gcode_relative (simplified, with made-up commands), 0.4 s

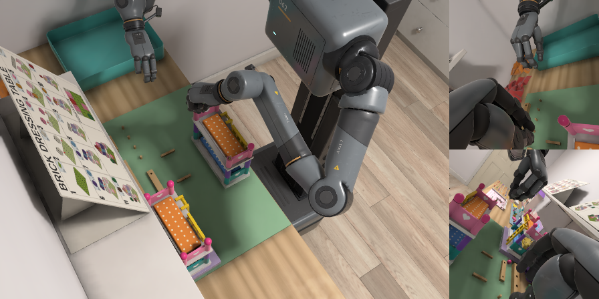R 448 -262 237, 14 30 -94, 14 94 32, 27, tips 17 25 123, 25 68 124, 6 68 125, -13 40 66. L 373 -47 282, 4 -5 -100, -65 76 -6, 0, tips 17 -42 123, 24 -54 124, 6 -50 124, -13 -41 61. Base. Camera 763 646 1415, -29 -41 -86, -87 49 6

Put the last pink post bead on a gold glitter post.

T1 G91 G1 X20.4 Y50.4 Z-20.9 A-2.1 B-5.3 C6.1 S26.7
T2 G91 G1 X21.7 Y53.1 Z4.6 A-1.8 B-1.6 C-3.1 S0.0
